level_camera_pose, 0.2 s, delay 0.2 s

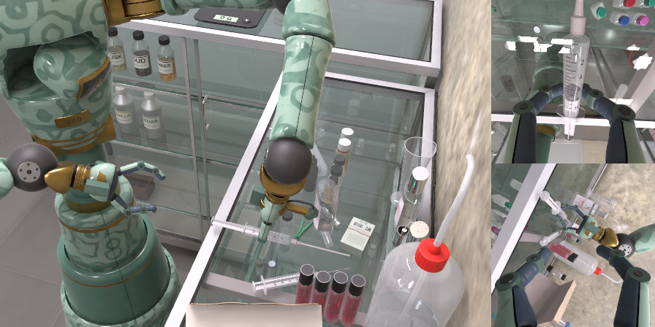R -134 529 502, 92 37 8, 30 -83 47, 41, tips 0 -26 97, 0 26 97. L 32 624 500, -16 99 5, -29 0 -96, 10, tips 0 10 96, 0 -11 96. Camera 643, 0 68 73, 100 0 0
R466632375592537508530417547041t500500500i500500500 L508656375484599505471500404010t500500500i500500500

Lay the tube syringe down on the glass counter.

Rt500500499 L508658375485599505471501404000t500474482i500534471
